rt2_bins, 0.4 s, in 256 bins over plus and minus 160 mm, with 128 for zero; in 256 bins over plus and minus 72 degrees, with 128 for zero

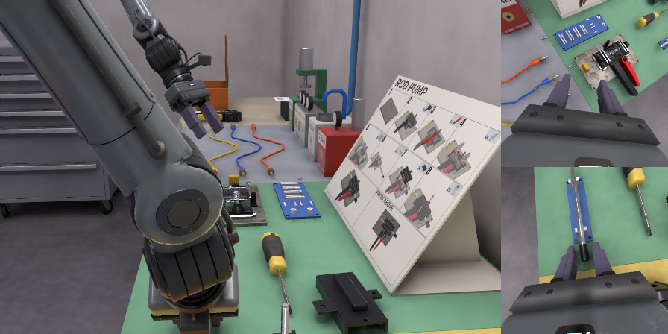R 306 -324 22, 1 64 -77, 100 -1 0, 32. L 325 231 135, 49 -41 -77, -65 -76 0, 52. Base. Camera 328 -848 388, 8 95 -31, 100 -9 0

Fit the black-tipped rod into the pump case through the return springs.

0 128 128 128 128 128 128 255 128 128 128 128 128 128 115 128 128 128
